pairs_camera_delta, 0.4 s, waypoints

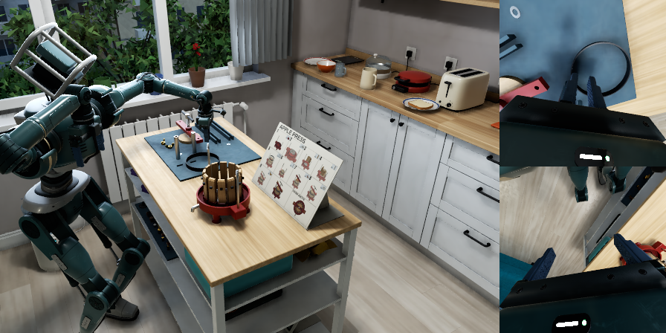R -528 -39 1383, 0 87 49, 26 -47 84, 110. L -208 -138 2040, 2 87 49, -12 49 -86, 19. Base. Camera 1000, -1 -87 -49

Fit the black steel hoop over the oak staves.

R: position x=+0 y=+0 z=+0 | L: position x=-14 y=+42 z=+56 rotation rx=+0.1 ry=+0.2 rz=+0.4
